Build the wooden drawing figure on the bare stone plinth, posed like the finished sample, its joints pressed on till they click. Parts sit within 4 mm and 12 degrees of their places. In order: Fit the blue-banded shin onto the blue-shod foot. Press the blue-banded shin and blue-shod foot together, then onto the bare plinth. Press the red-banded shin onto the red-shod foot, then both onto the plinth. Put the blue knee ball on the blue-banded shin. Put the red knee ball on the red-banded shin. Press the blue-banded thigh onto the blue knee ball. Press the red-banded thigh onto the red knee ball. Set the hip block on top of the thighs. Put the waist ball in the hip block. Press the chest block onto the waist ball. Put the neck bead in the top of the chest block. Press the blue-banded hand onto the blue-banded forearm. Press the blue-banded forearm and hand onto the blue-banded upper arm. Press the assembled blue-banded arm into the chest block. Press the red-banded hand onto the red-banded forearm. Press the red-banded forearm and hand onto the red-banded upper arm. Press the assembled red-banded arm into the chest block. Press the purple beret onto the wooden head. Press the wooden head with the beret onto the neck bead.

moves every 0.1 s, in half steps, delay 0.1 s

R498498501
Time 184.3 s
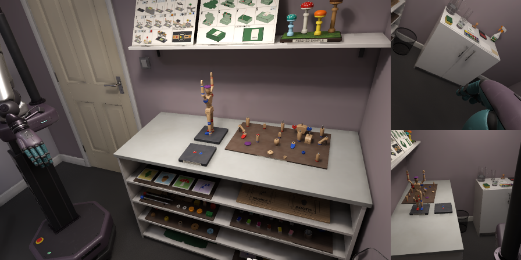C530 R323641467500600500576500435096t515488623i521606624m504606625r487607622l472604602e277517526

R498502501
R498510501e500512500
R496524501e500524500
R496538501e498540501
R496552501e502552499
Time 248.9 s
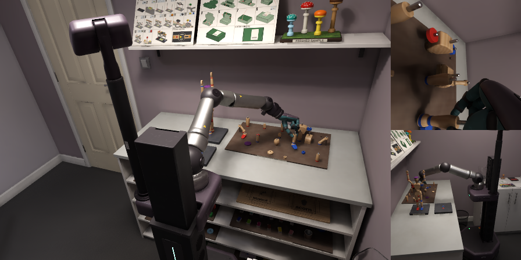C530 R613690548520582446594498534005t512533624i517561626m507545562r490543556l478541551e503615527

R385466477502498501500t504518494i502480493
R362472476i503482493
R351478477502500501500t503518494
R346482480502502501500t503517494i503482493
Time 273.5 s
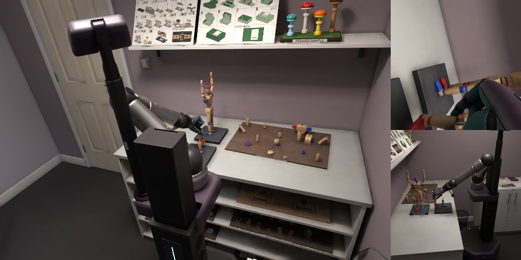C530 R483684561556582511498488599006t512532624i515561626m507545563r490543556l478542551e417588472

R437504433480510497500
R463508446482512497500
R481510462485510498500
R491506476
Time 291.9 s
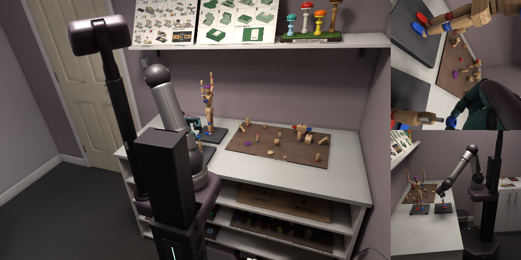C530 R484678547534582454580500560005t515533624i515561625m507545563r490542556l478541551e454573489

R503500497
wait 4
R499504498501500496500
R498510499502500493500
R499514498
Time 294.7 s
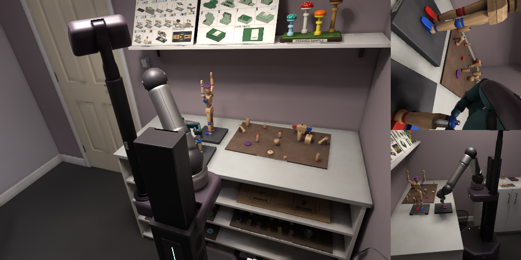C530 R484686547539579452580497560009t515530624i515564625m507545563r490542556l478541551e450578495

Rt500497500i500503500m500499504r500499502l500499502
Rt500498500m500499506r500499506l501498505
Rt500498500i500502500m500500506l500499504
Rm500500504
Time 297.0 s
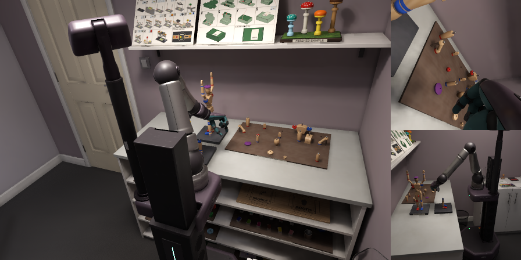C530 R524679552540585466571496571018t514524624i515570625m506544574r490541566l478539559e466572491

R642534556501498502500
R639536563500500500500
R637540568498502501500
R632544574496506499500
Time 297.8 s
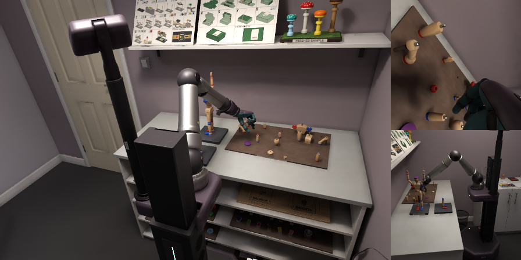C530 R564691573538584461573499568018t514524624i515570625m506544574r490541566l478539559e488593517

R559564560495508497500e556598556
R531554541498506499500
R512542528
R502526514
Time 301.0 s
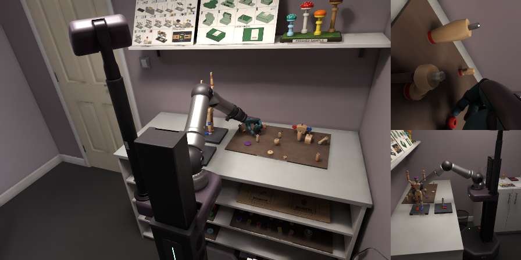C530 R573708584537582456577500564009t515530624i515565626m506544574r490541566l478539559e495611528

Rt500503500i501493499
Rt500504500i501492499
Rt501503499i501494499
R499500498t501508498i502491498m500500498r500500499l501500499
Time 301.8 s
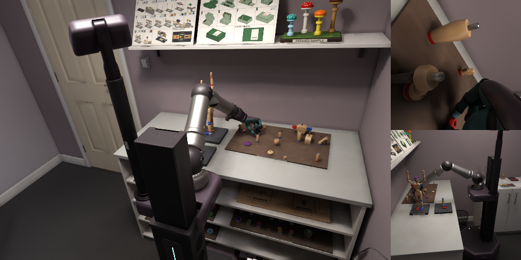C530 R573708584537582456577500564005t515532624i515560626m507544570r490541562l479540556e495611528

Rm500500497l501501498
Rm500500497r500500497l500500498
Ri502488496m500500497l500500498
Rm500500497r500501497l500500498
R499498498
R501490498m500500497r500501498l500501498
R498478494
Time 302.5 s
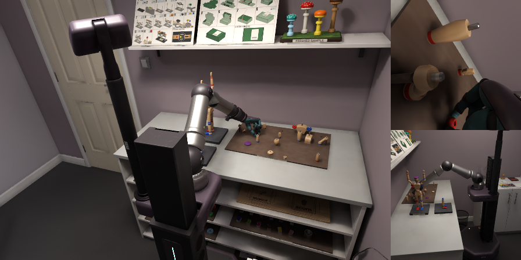C530 R572708584537582456577500564005t515532625i516560626m507544565r490542557l479540552e495611527

R487464483505498503500t501508498i501492498m500501498r500501499
R472452469510496505500t501506499i501495499m500500501r500501500l500500501
R446444451517494509500m500500502r500500502
R425438435523492514500i501494498m500499503l501499502
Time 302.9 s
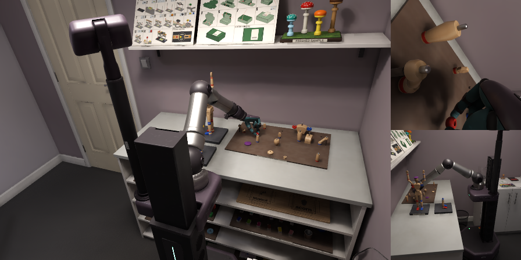C530 R568701580535585461575499566006t515532625i516561626m507544565r490542558l478541552e492603524

R405436426526490517500t501506498r500499502l501499502
R395436425526490517500
R387438429524492518500t501507498i501493498m500500501
R381438435522492517500
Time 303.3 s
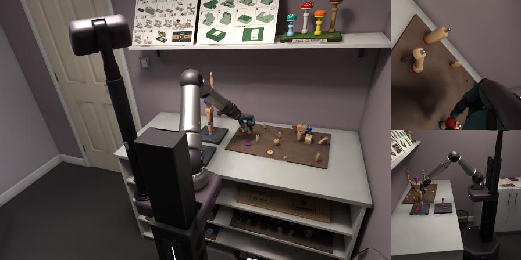C530 R555693571530592473572496569005t515531624i516561626m507544567r490541559l479540554e482585511

R377440442517494514500t501508498i501492498
R374444447514496511500t501509498i501491498m500500499r499501499e448428401
R370448455509498508500t501510497i501490497m500501498l500501499
R368450462t502511497m500500497r500501498l500501498
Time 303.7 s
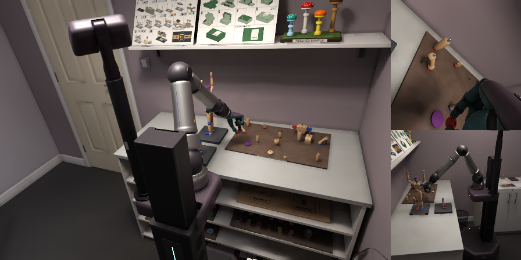C530 R536684563525595482571495571005t515532624i515560626m507544566r490542559l479540554e473574496

R364454469501502502500t502512496i502488496m500501498r500501498
R361458474495504497500t502512497m500500498r500501498l500501498
R360464477490506495500t501511497
R356470480485508492500m500500499
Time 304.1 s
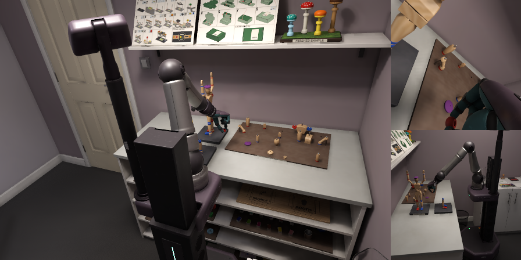C530 R515678558525595481571495570005t515532624i516560626m507545564r490543557l478542551e467568484

R357478481482512489500
R355484482477514486500
R357494481473514485500
R363502482470514484500
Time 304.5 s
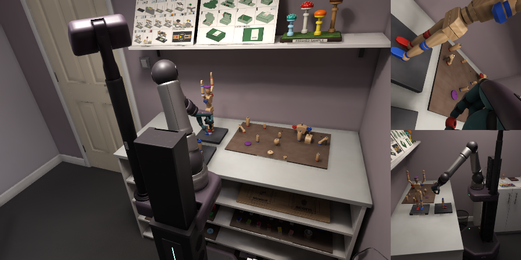C530 R491675555530590468576497565005t515532624i516560626m507545563r490543556l478542551e461569484

R384512480473512485500
R409518481478512488500
R439522483483508492500
R463520486488506495500
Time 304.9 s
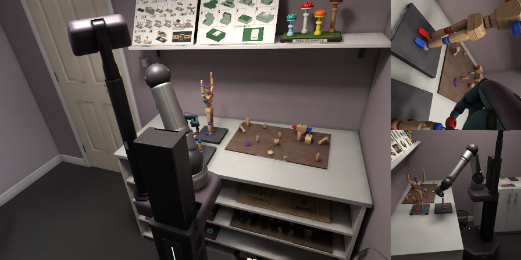C530 R478677552534584457579499561005t515532624i516560626m507545563r490543556l478542551e453574489

R482514489t501508498i501492498
Rt501506499i501495499m500500501r500500501l501499501
Rm500499503r500499502l501499502
hold
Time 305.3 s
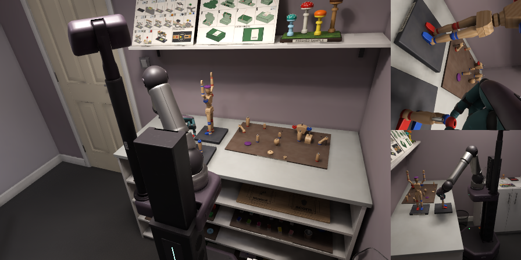C530 R475679551534582454580500560006t515532625i516561626m507544564r490543557l479541552e452575491

Rm499500503r500499502l500499502
R501500498
R499500498
R499504502502500493500
R495508506505500488500
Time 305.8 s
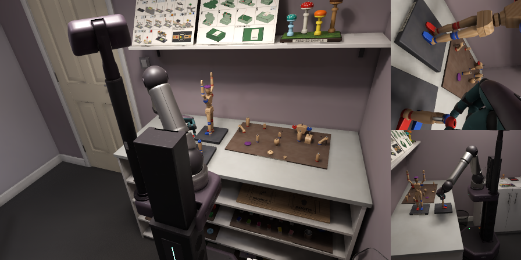C530 R475679551535582454580500560006t515532625i516561626m506544567r490542559l478540554e451576491

R499512504
R500512500
R503510497501500496500
R503510497
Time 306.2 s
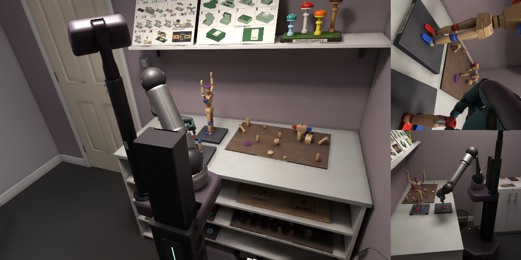C530 R475681551539581455580495560006t515532625i516561626m506544567r490542559l478540554e449577493

R501506498
hold
hold
hold
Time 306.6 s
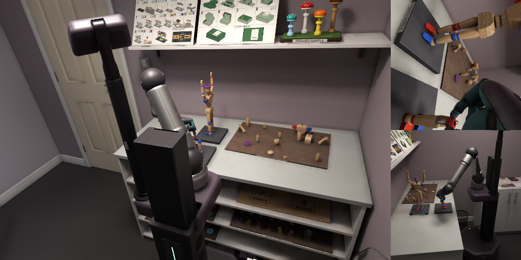C530 R475682551539580455580494560006t515532625i516561626m506544567r490542559l478540554e448578494

R501504498
R501510498499500502500
R501516498
R501520498
R501518498499500502500
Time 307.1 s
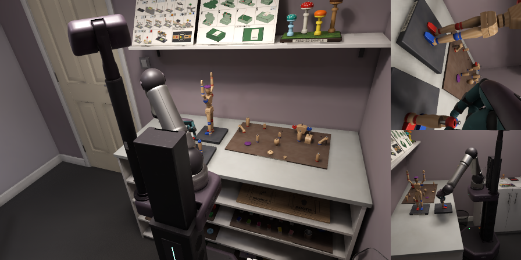C530 R475684551539580455580495560006t515532625i516561626m506544567r490542559l478540554e448579495

R501516498t501505499i500495499
Rt500502500i500498500
Rt500499500i500501500
Rt500497500i500503500
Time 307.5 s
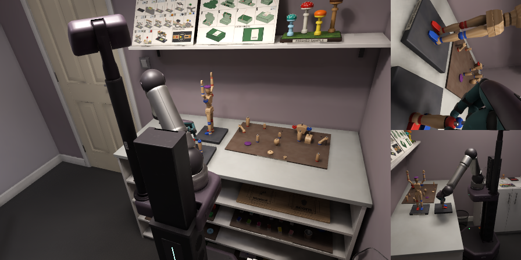C530 R475686551538580454580496560007t515531625i516562627m506544567r490542559l478540554e447580496

Rt500495499i500505499
Rt500492500i499509499m500499503r500500502l500500502
Rt500496500i499506499m500498504l501499503
Rm500499505l501498503
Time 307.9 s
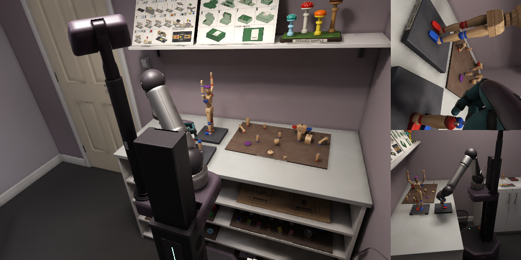C530 R475686551538580454580496560017t515524625i515569626m506543571r490542561l479539556e447580496

Ri500499500r500500502l501499503
Ri500499500m500500502r500500502
Rm500501502r500500502
Rr500500502l500500501
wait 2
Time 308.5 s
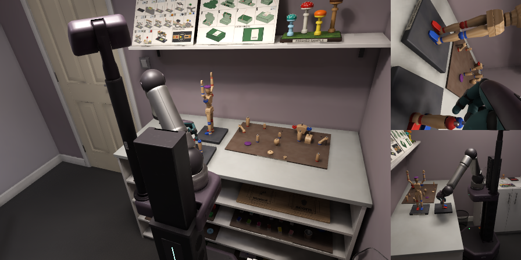C530 R475686551538580454580496560017t515525625i515569626m506544574r490541565l479538559e447580496

R507490494r500499501
R514478490l500501501
R531464485r500499501
R551452481502498501500
R582448480503498503500
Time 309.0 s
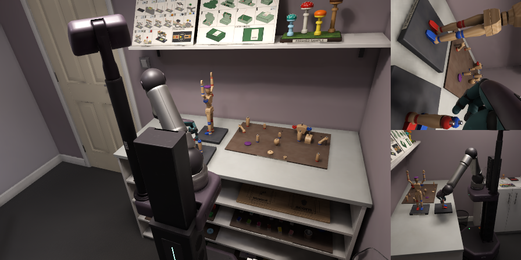C530 R478683550538581454580496560017t515525625i515569626m506544574r490540566l479539560e450577493

R611446480506496505500t500496500i500504500
R634454482506496507500
R646462486506496507500
R652472491506498507500
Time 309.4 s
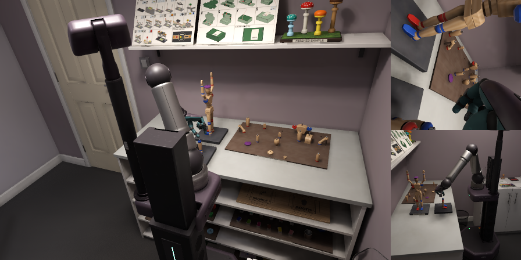C530 R496675548536583457579497561022t515521625i515573626m506544574r490540566l479539560e459571486

R655482496506498505500
R656488500506498505500
R657494502507496504500
R657498504507496504500
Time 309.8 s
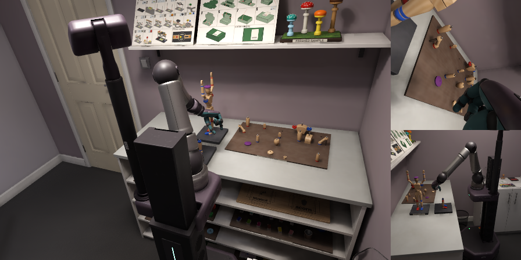C530 R517673549534585459578498562023t515521625i515573626m506544574r490540566l479539560e466569486

R658502506507496504500
R657506508506498505500
R657508510506498505500
R655512511506498505500
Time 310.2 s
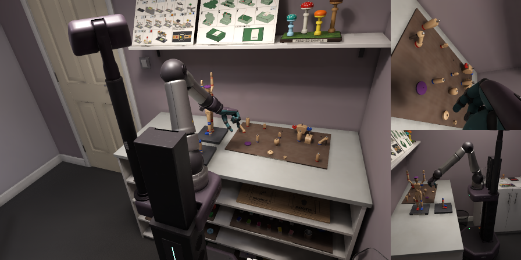C530 R543674551532587463578499563023t515521625i515573626m506544574r490540566l479539560e473571491

R655512511506498505500
R656514513506498505500
R656516513
R656518515505498503500
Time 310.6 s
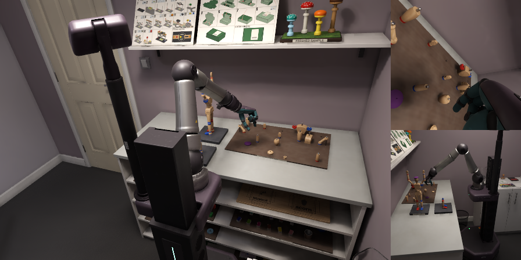C530 R563676554530588464577499564023t515521625i515573626m506544574r490540566l479539560e485576499

R656518515505498503500
R654518515505498503500
R654520515505500503500
R654520513505500503500
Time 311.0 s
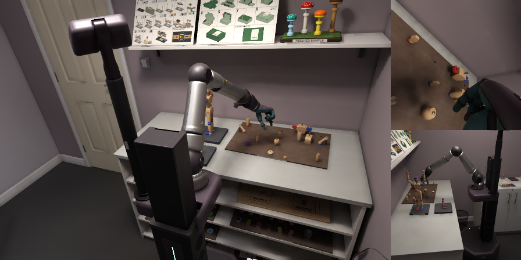C530 R586678557529590466577500564023t515521625i515573626m506544574r490540566l479539560e501583504

R654522513505500503500
R652524514505500503500
R646526514
R626526509
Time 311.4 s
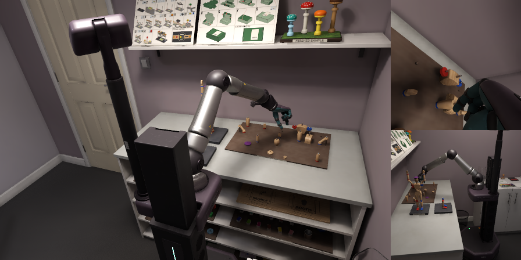C530 R612683561527591468577500564023t515521625i515573626m506544574r490540566l479539560e519595505

R602526506502500501500
R571524500
R546520499
R525514499
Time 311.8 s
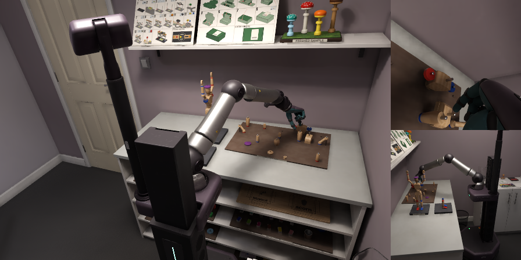C530 R626687562526591468577501564023t515521625i515573626m506544574r490540566l479539560e530605505

hold
hold
hold
hold
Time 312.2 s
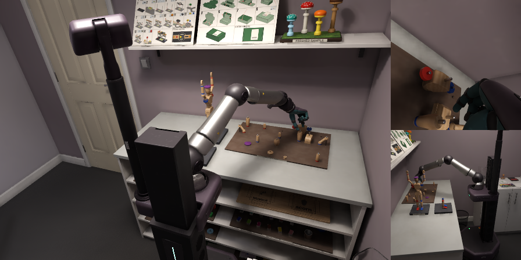C530 R627688562526591469577500564023t515521625i515573626m506544574r490540566l479539560e531607505

hold
hold
R498498499
R496496499
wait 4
R499512498
R499526498
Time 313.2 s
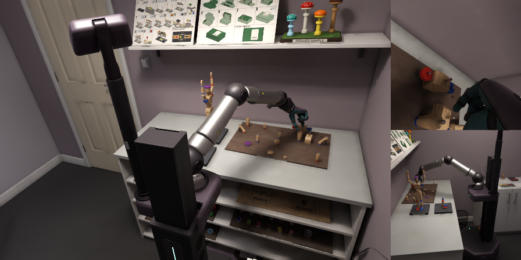C530 R627687562526591469577500564023t515521625i515573626m506544574r490540566l479539560e531606505

R499540498e512522505
R499546498
R499542498
R499534498502500499500
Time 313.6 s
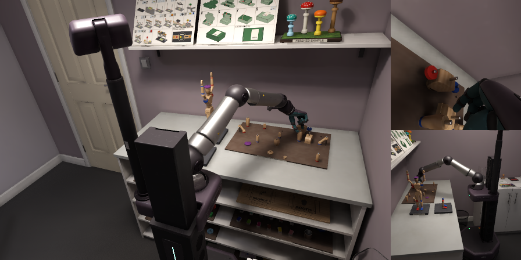C530 R627693562526591468577500564023t515521625i515573626m506544574r490540566l479539560e532609506

R499522498
hold
hold
Rt500507500i500494500
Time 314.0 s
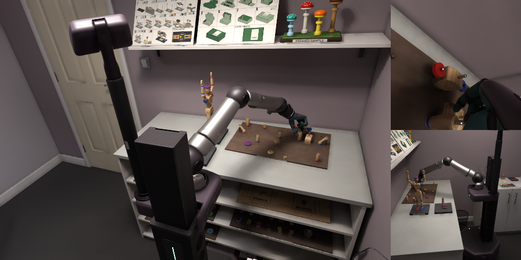C530 R627697562526591469577500564023t515521625i515573626m506544574r490540566l479539560e533611506

hold
Rt500507500i500494500
Rt500506500i500494500
Rt500505500i500494500
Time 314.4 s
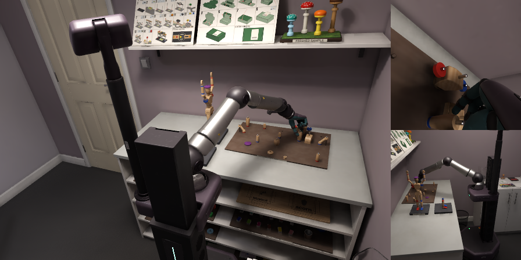C530 R627697562526591469577500564012t515528625i515566626m506544574r490540566l479539560e533611506

Rt500501499i500498499
Rt501507498i501493498m500500499r500500499l500500499
Rt501514496i502487496m500500497r500500497l500500497
Rt501518494i502483494l501500497
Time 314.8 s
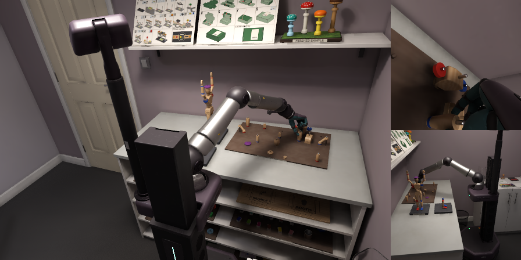C530 R627697562526591469577500564010t515529625i516565625m506544574r490540565l478539559e533611506

Rm500500497r500500497
Rt501517494i502483494m500500497r500500497l501501498
Ri503483495m500500497l501500498
Rm500500497r500500497l500500498
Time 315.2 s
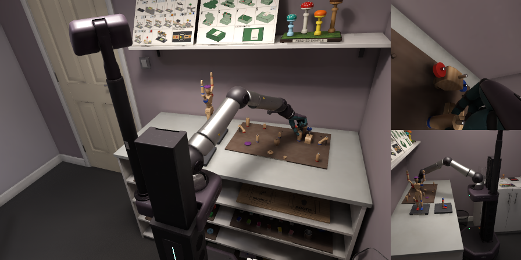C530 R627697562526591469577500564009t515530624i515564625m506544570r490540561l479540556e533611506

Rt501517495m500500497r500500497l500500498
hold
R498496499m500500497r500501498l500501498
R498486499
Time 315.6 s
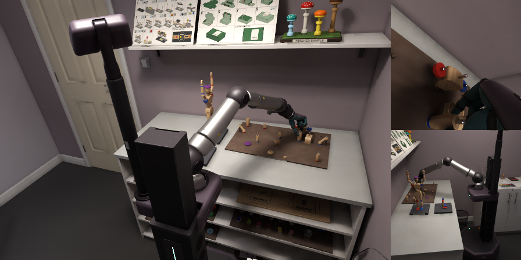C530 R627697562526591469577500564009t515530624i516564625m506544566r490540558l479540553e533611506

R496476499m500500497r499501498l500501498
R482460497
R463450494
R431442491m500501499r500502499l500501499
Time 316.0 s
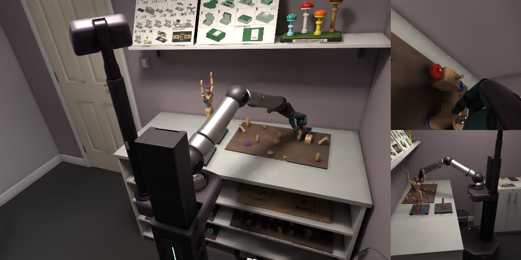C530 R626693562526591469577500564009t515530624i516564625m506544563r490541556l478541552e531607506

R399442488498500501500
R375446485
R361450482
R357456481
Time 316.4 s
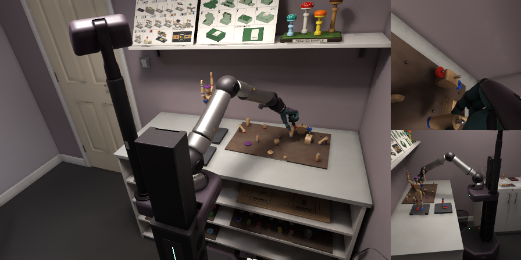C530 R607684560526591469577500564009t515530624i516564625m506545562r490543556l478542551e518593505

R355462482
R353466483
R351468483499502502500
R352468485
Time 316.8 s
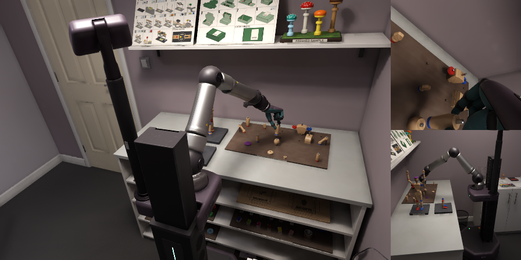C530 R585679557526591469577500564009t515530624i516564625m506545562r490543556l478542551e501582502

R352470485e410448462
R354472485
R352472485498502501500
R352474485
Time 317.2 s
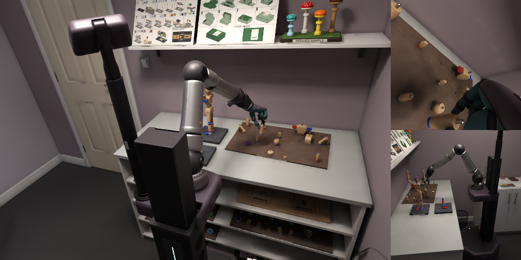C530 R562674555526591468577500564009t515530624i516564625m506545562r490543556l478542551e487574496

R352474487
R352474487498502501500
R352476487
R352476487500502500500
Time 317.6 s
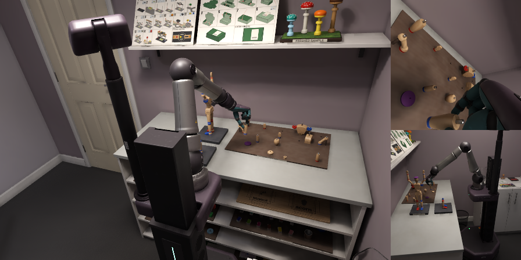C530 R543671553526591468578501563009t515530624i516564625m506545562r490543556l478542551e477569487

R352478485
R352478487500504500500
R352478487
R352478487
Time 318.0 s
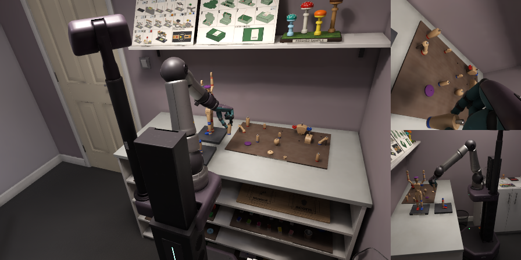C530 R520668551525591468579500562009t515530624i516564625m506545562r490543556l478542551e471566479

R352480487500502500500
R354484485500504500500
R360488485
R380494487
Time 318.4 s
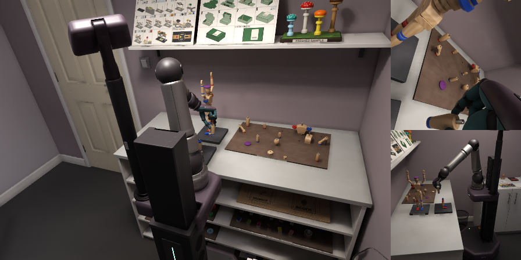C530 R496665548525591467580500561009t515530624i516564625m506545562r490543556l478542551e468565474

R403500489
R433508491501502502500
R458512491
R477512494
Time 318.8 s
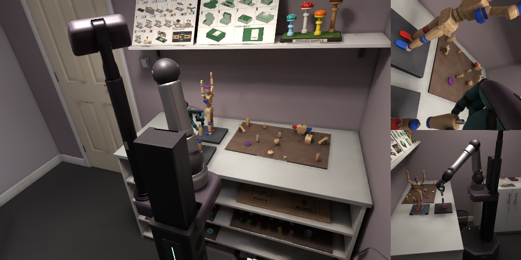C530 R485666547525591467580500560009t515530624i516564625m506545562r490543556l478542551e465565475

hold
hold
R499500498
hold
hold
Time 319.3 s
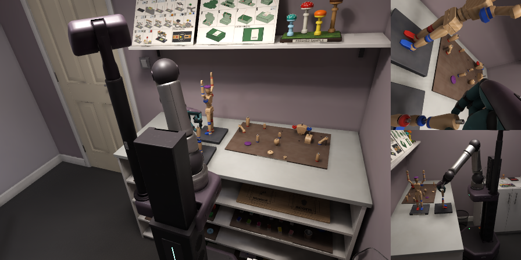C530 R484667547524591467580500560009t515530624i516564625m506545562r490543556l478542551e465566475

hold
hold
R503498497
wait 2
R501508498503500495500
R501514498504500491500
R501518498
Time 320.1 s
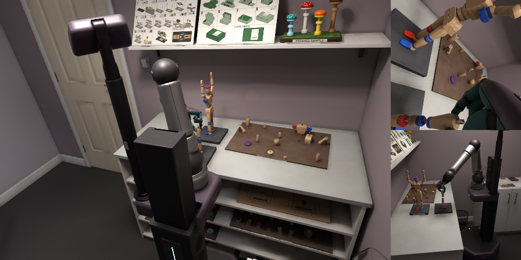C530 R484667547525591468580499560009t515530624i516564625m506545562r490543556l478542551e464566476

R503516497
R503514497501500498500
R503510497
R501506498
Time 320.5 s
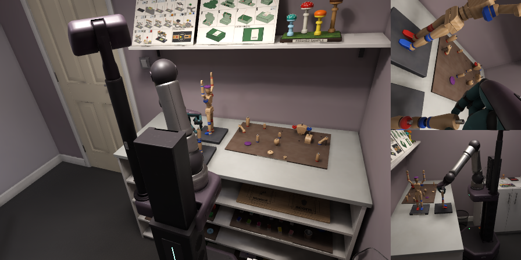C530 R485670547528591469580496560009t515530624i516564625m506545562r490543556l478542551e463566477

R501504498
hold
hold
hold
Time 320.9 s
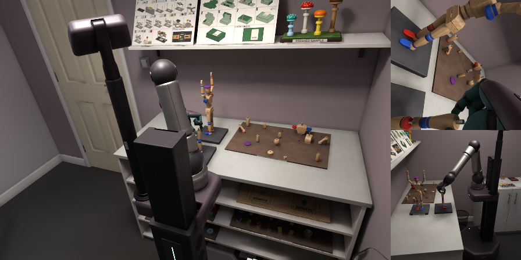C530 R485671547528591469580496560009t515530624i516564626m506545562r490543556l478542551e463567477

R498500501499500496500t503520494i503478492m500500501
R496502501496500493500t504532486i506467484r500500501l501499501
R496504501495500491500t506539481i508462479
R498506501t505540481i508462479
